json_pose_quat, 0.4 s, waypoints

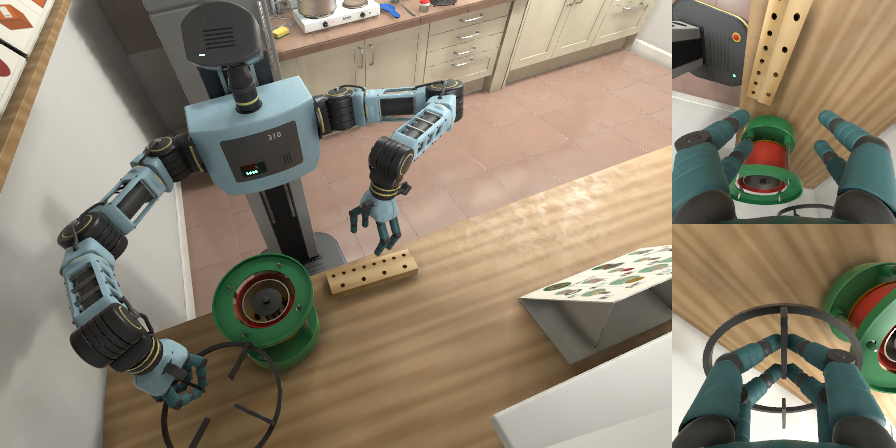R 605 -277 980, 11 11 -99, -75 66 -1, 0, tips 19 -8 130, 19 8 130, -19 8 131, -19 -8 131. L 427 171 978, 7 -23 -97, 95 30 -1, 69, tips 19 43 131, 19 -43 131, -19 -43 131, -19 43 131. Base. Camera 881 -27 1650, -61 15 -78, 35 93 -9
{"right": {"position": [0.605, -0.277, 0.980], "rotation": [0.073, -0.409, 0.909, 0.029], "gripper": 0.000, "thumb": [0.019, -0.008, 0.130], "index": [0.019, 0.008, 0.130], "middle": [-0.019, 0.008, 0.131], "ring": [-0.019, -0.008, 0.131]}, "left": {"position": [0.427, 0.171, 0.978], "rotation": [0.095, 0.588, 0.800, -0.074], "gripper": 0.069, "thumb": [0.019, 0.043, 0.131], "index": [0.019, -0.043, 0.131], "middle": [-0.019, -0.043, 0.131], "ring": [-0.019, 0.043, 0.131]}, "base": [0.000, 0.000, 0.000]}

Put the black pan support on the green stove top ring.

{"right": {"position": [0.508, -0.198, 0.996], "rotation": [0.062, -0.637, 0.767, 0.047], "thumb": [0.019, 0.013, 0.118], "index": [0.019, -0.023, 0.109], "middle": [-0.019, -0.025, 0.108], "ring": [-0.019, 0.022, 0.109]}, "left": {"position": [0.426, 0.171, 0.978], "gripper": 0.070}}
